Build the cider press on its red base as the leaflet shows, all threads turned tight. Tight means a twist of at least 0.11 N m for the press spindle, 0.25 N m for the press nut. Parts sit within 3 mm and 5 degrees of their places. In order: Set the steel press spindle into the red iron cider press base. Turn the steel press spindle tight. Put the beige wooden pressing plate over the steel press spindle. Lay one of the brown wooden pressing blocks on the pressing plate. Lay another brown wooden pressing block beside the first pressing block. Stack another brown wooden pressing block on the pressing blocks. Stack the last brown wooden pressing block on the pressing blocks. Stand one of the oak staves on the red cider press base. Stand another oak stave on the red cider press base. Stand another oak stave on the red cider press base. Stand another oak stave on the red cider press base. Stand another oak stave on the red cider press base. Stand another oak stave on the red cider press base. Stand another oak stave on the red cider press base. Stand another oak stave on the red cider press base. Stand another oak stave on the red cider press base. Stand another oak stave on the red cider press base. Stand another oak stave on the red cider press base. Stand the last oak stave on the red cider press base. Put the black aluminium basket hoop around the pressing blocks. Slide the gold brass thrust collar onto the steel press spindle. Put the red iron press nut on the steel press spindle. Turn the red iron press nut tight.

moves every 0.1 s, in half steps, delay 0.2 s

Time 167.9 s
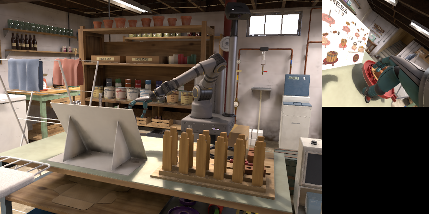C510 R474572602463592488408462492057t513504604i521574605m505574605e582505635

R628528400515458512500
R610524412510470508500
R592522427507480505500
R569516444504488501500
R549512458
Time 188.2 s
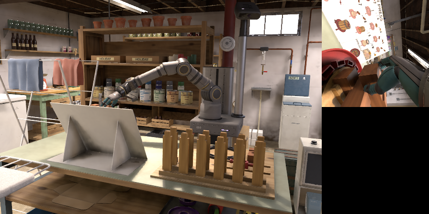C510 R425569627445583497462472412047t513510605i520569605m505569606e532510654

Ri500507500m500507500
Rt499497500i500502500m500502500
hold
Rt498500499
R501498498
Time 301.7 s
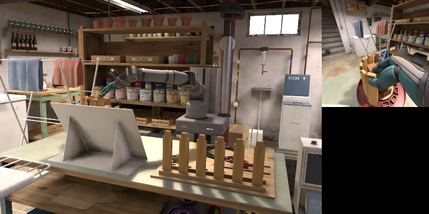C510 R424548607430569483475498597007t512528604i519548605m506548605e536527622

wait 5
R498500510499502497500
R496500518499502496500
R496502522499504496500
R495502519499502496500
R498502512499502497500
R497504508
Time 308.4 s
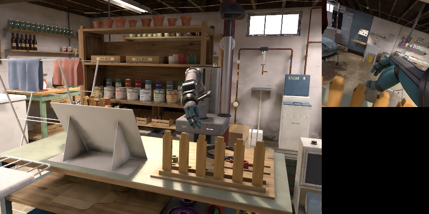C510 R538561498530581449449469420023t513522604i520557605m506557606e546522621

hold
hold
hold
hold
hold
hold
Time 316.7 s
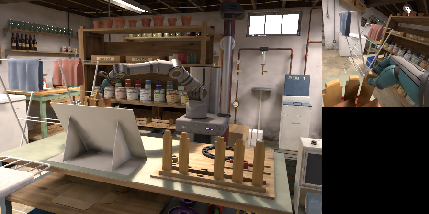C510 R412549651447584507481481596008t513528604i520548605m505548605e520513640

R500512500
hold
hold
hold
hold
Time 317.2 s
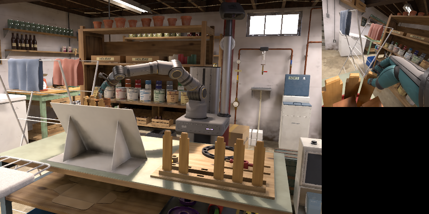C510 R412551651447584507481481596008t513528604i520548605m505548605e520513640

hold
hold
R503500499
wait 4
R501510498
R501520498t501511496i500496499m500496498
R500524500t500504499i500499500m500499500
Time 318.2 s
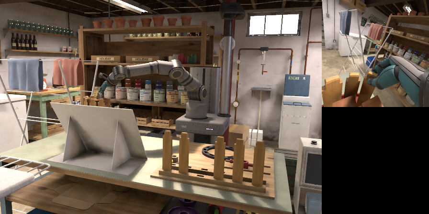C510 R412552651447584507481481596008t513528604i520548605m505548605e520513640

R500522500t500499500i500501500m500501500
R500514500t500499500m500501500
R500508500t500498500i500502500m500502500
Rt500498500i500503500m500502500
Rt500495500i500505500m500506500
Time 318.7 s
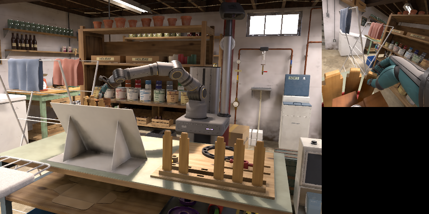C510 R412555651447584507481481596011t513526605i520550605m505550606e520514639

Rt500497500
Rt500499500
hold
hold
R500478500
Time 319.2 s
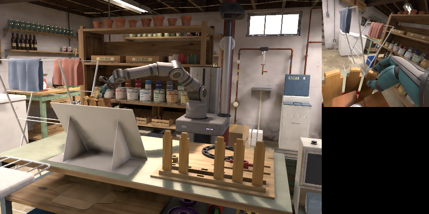C510 R412555651447584507481481596020t512523605i520555605m505556606e520514639

R503458499t500499500i500502500m500501499
R509446493
R521448484
R545458463500498500500m500501500
R572472441500494500500
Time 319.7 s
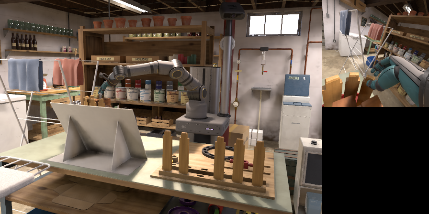C510 R413549650447584506481481596022t512522605i520557605m506556605e521512640

R598486412502482501500
R612496390504468499500
R616506374506454500500
R613512364506444500500
R610518361508434501500
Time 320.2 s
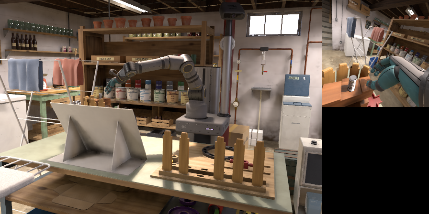C510 R432546631446584499465479591022t512522605i520557605m506557605e539503637

R607518358508426501500
R605520357508420501500
R603520357509416499500
R600520358511414500500
R597520361511412500500
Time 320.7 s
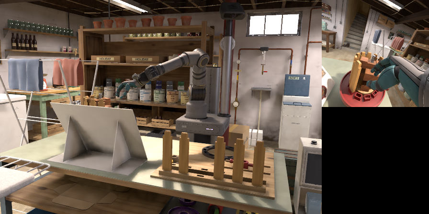C510 R451549606450584479429474566022t512522605i520557605m506557605e557496642

R594520364510412502500
R593518366508412501500
R591518365508410501500
R591516365508410501500
R592516363510410502500
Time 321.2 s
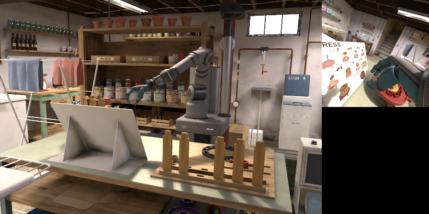C510 R470553579467586461406470514022t512522605i520557605m506557605e562493647

R593516361510412502500
R593516361508414501500
R592516363508416501500
R593512361506420500500e394520487
R594510358506422500500e382538479
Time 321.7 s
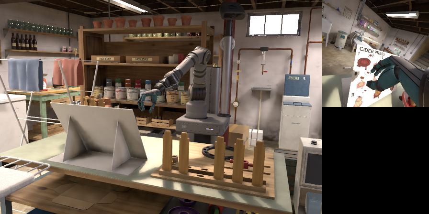C510 R489557552492589456414471458022t512522605i520557605m506557605e554493646

R596506354504426499500e379560463
R596506352503432499500e387584448
R592502359501442498500
R584504367499454497500
R573506386499468497500
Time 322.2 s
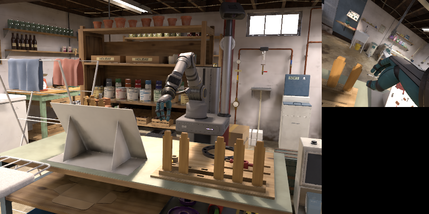C510 R510560524511592462445473421022t512522605i520557605m506557605e534505638

R563508404
R547508428499492497500
R534508446
R520506467
hold
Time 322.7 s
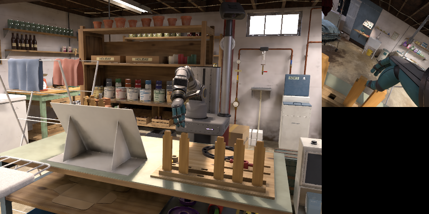C510 R523561506517592464456474414022t512522605i520557605m506557605e534523624

hold
hold
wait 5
R497496501
hold
hold
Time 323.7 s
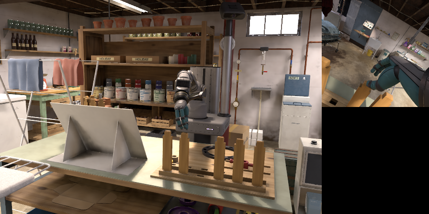C510 R524562503517591463456474414022t512522605i520557605m506557605e536526622

hold
R497512503
R498526506500502500500
R498538506
R499540504t500503500i500497500m500498500
R499538502t500506500i500495500m500496500
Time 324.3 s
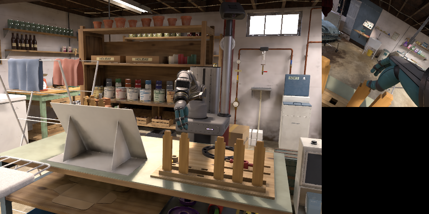C510 R524564504517591463456474414022t512522605i520557605m506557605e536526622

R499534502i500495500m500495500
R499522502t500505500i500494500m500495500
Rt500505500i500494500m500495500
Rt500503500i500494500m500495500
Rt500502499i500498499m500499500
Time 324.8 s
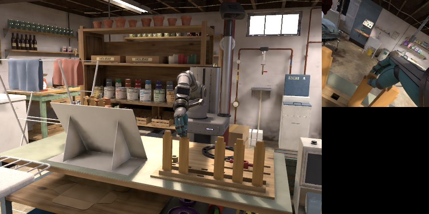C510 R524570504517591463455474414011t513528605i520551606m506552605e535527622

Rt501507497i499496498m500498498
Rt501513495i498494497m499496497
Rt501515495i498493497m499494497
Rt501513496
R498496499i499492497
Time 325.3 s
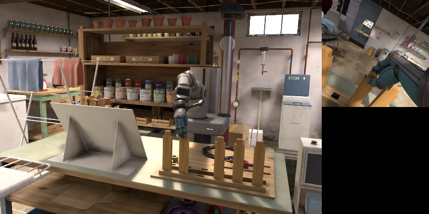C510 R524571504517591463455474414008t513529604i520550606m505550605e535527622

R498480499
R499460504
R498450523
R496452547500502500500
R485458584500510500500
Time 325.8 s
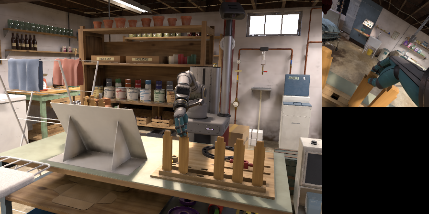C510 R523568504517591463455474414008t513529604i520550605m505550605e535525623

R469462616501522498500
R445464640503538499500
R424466651503552497500
R407466651501564496500
R397464648500574494500e577430575
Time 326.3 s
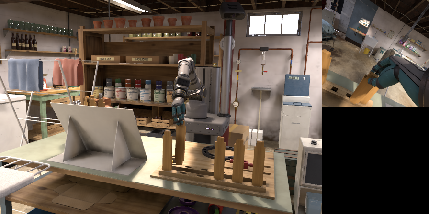C510 R519560522513591461446474420008t512529604i520549605m505550605e540502638

R393462642500580494500e564448564
R391464637500586494500e547464553
R389466630501588496500
R389470624501590496500
R389472619503590497500
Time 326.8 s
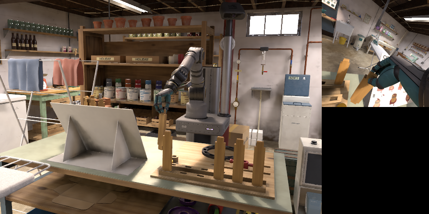C510 R499554549497591459414477455008t512529604i520549605m505550605e552491650

R388476615503588497500
R384476613503588497500
R382478615501588496500
R379480616501588496500
R376480619501584496500
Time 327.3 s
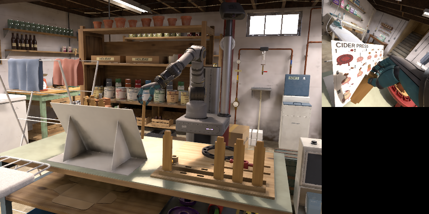C510 R477549572478592468402480510008t512529604i520549605m505550605e552491651

R374482620503580497500
R374484618503572497500
R380490614503560497500
R389496607501548498500
R405504593501534498500
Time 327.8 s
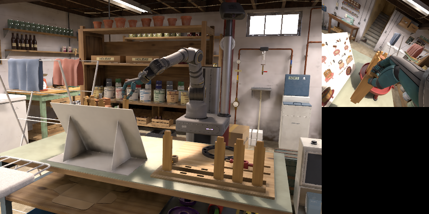C510 R451546597467593485423483561008t512529604i520549605m505550605e543496644

R421508578500520500500
R440510559
R456508544
R473506527
hold
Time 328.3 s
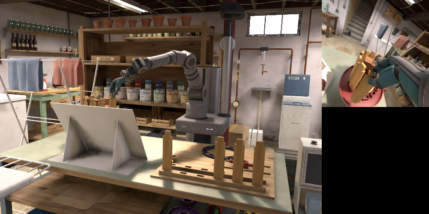C510 R436547611466594490433483572008t512529604i520549605m505550605e536500643

hold
hold
R500498500
hold
hold
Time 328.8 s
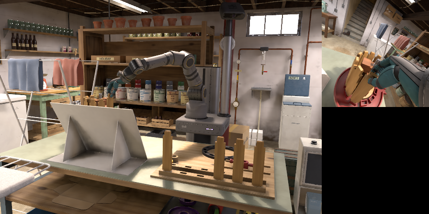C510 R434547614466593490433483572008t512529604i520549605m505550605e535500644

hold
hold
R501500498
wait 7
R494500506501506498500
R490502511499508496500
R486502514499510496500
R489502513499508496500
R493504508
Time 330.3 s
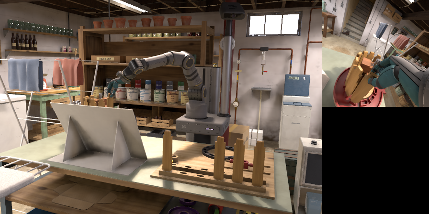C510 R433548615467594491435484574008t512529604i520549605m505550605e533501643

R496504505
R497506501
R500508500
R500512500
R500514500
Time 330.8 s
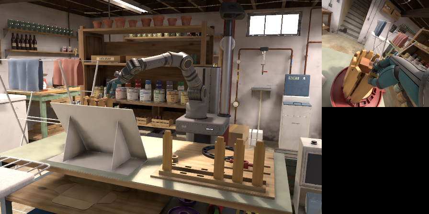C510 R432549616468594492437485576008t512529604i520549605m505550605e532502643

R500512500t502514495i498493498m500495498
hold
hold
hold
hold
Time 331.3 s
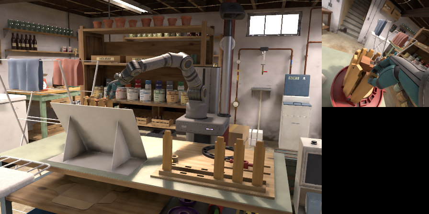C510 R432551616468594492437485576008t512529604i520549605m505550605e532502642

R500510500
R500520500t502510497i499495499m500496499
R500524500t500504499i500498499m500499499
R500522500t500499500i500501500m500501500
R500514500t500499500
Rt500498500i500502500m500502500
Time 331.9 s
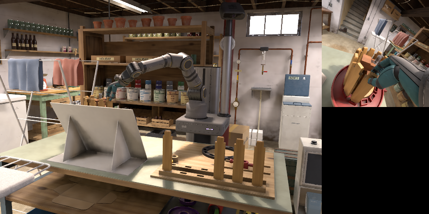C510 R432554616468594492437485576010t512528605i520550605m505551605e532503642

R498504499t500498500i500503500m500503500
Rt500496500i500504500m500504500
Ri500504500m500502500
hold
hold
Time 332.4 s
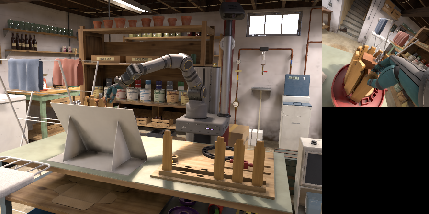C510 R432555616468594492437485576017t512525605i520553606m505554605e532503641

Rt501500500
R500496500m500501501
R500478500
R503460499t500498500i500502500m500502500
R508452490
R517454476
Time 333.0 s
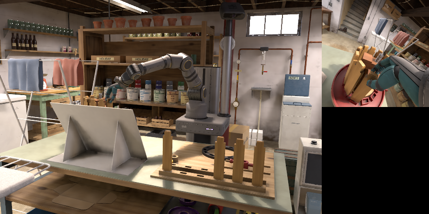C510 R432554616468594492437485576020t513523605i520555606m505556606e532502642

R536466447502494501500
R556478420504486501500
R577492392506468502500
R592502376507452505500
R598512365511436506500
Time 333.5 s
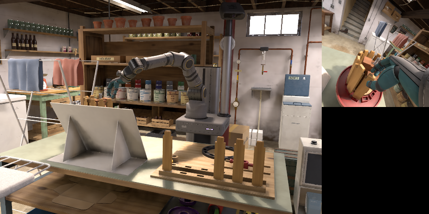C510 R438546608468594492434484573023t512521605i520557606m505557605e536501641

R600518366512426507500
R596520369514418507500
R590522375514416509500e532480516
R586522380512414509500
R582522385512414509500
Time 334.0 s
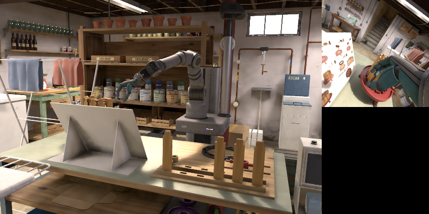C510 R456549582469594485410476536023t512521605i520557606m505557605e546498641

R581520387512414507500
R581520389514414507500
R578520390514414509500
R579520388514414509500
R580520384512414509500
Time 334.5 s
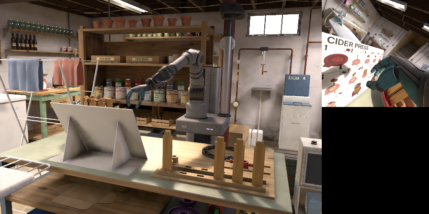C510 R472553560475594477407470480023t512521605i520557606m505557605e548496642

R582522379512414507500
R587522372512416507500
R589522366512418509500
R588520368508428507500
R581518376507440505500
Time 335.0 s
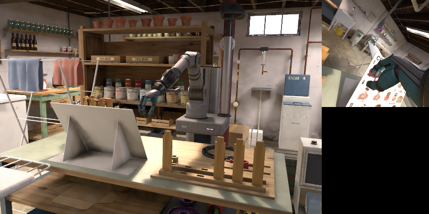C510 R491558534484596475439471427023t512521605i520557606m505557605e540502637

R570514396504458501500
R557514412502474501500
R543510435500486500500
R532508452
R517504472
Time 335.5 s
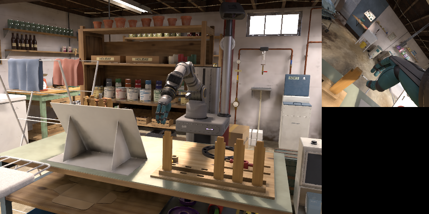C510 R506561513489596475463473411023t512521605i520557606m505557605e535519626

R509504486
hold
hold
hold
hold
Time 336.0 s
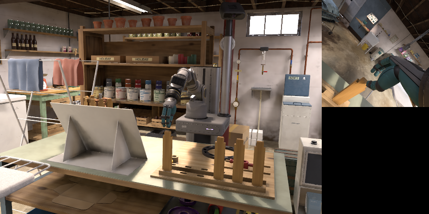C510 R508562510489596474464472411023t512521605i520557606m505557605e537524623

hold
hold
hold
R497498501
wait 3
R499516504
R499532504501500498500t500504500i500496500m500498500
R499544504t500506500i500494500m500495500
R499544502i500494500
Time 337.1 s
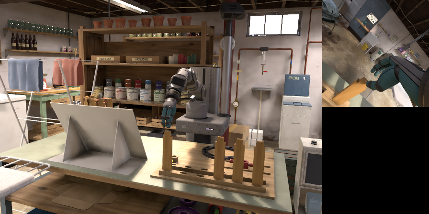C510 R508565510489596475464472411020t512523605i520555606m505556605e536523623

R499532502t500505500i500494500m500495500
Rt500505500i500494500m500495500
Rt500503500i500494500m500495500
Rt500502499i500497499m500499500
Rt501507498i499496498m500498499
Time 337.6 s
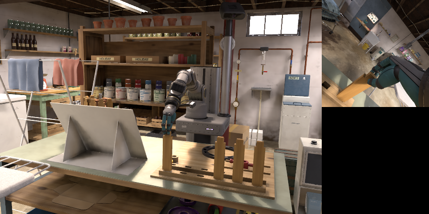C510 R508569510490596475464473411010t512528605i520549606m505550606e536524623

Rt502513495i499494497m500496497
Rt502515495i498492497m499494497
hold
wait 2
R499478502
R496454505
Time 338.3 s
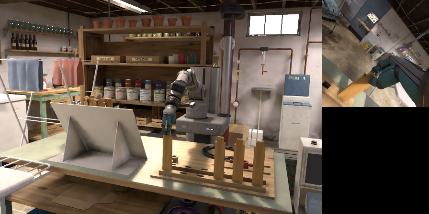C510 R508570510490596475464473411008t512529604i520549606m505550605e536524623

R487428523
R476410549
R461396577
R452384602
R447380617503498499500
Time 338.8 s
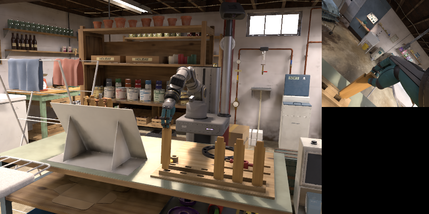C510 R505558516490596475464473411008t512529604i520549606m505550605e535515629

R443382628503496499500
R436392634
R431402639504494499500e479438616
R420414643505494498500
R413426645505494498500
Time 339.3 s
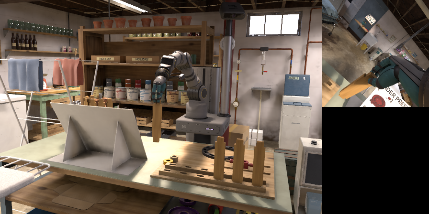C510 R495538537490596475465473410008t512529604i520549606m505550605e531498650

R408438649505494498500
R407450651505494498500
R407462656505494498500
R409472658505494498500
R412482662503494499500
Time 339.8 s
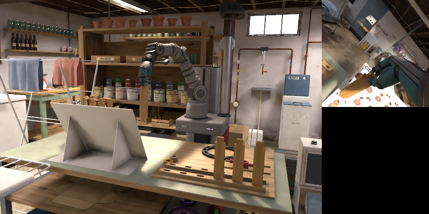C510 R477524568492597478468476408008t512529604i520549606m505550605e529492668

R413492664503494499500
R417504666503494499500
R419512666505494498500
R422522668505494498500
R425530666
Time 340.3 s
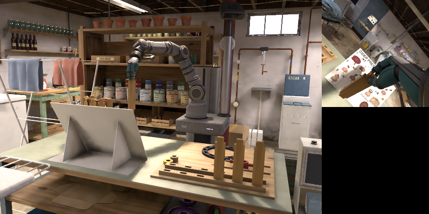C510 R461523599493598479471478407008t512529604i520549606m505550605e530490681

R427538665503494499500e474524565
R426546663
R424554657503496499500
R420562650503496499500
R412566632
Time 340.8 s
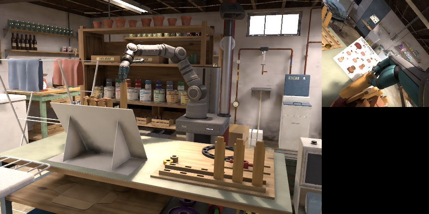C510 R448530627495598481474480405008t512529604i520549606m505550605e525495693

R405566608503498499500
R407560581
R416554557
R431542537
R449532522502500501500
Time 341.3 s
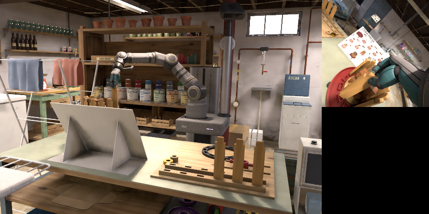C510 R429542651496598481476481405008t512529604i520549606m505550605e511508698

R468520512
hold
hold
hold
R501498498t501513496i499491497
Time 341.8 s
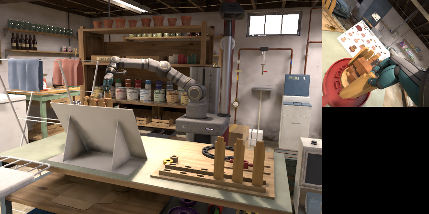C510 R422547655496598482476482405008t512529604i520549606m505550605e505515696

hold
hold
hold
hold
hold
